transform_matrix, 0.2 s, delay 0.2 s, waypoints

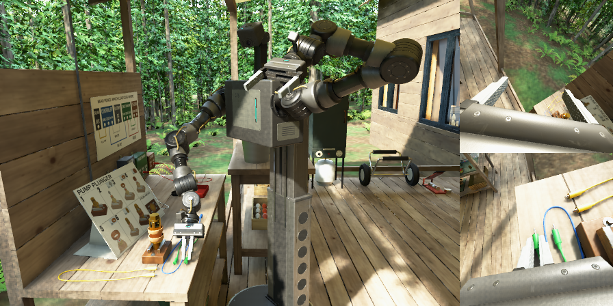R 523 177 839, 39 53 -75, 81 -59 0, 11. L 390 472 1437, 86 11 -50, 21 -97 15, 110. Base. Camera 937 1187 1471, -50 -83 -23, -85 52 -3
right matrix: 0.447 0.806 0.388 0.523 0.606 -0.592 0.531 0.177 0.657 -0.002 -0.754 0.839; gripper: 0.011
left matrix: 0.464 0.209 0.861 0.390 0.232 -0.966 0.110 0.472 0.855 0.149 -0.497 1.437; gripper: 0.110
base: 0.000 0.000 0.000

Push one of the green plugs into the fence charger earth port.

right matrix: 0.457 0.805 0.377 0.521 0.605 -0.592 0.532 0.173 0.652 -0.015 -0.758 0.910; gripper: 0.000
left matrix: 0.464 0.209 0.861 0.390 0.232 -0.967 0.110 0.472 0.855 0.149 -0.497 1.438
base: 0.000 0.000 0.002
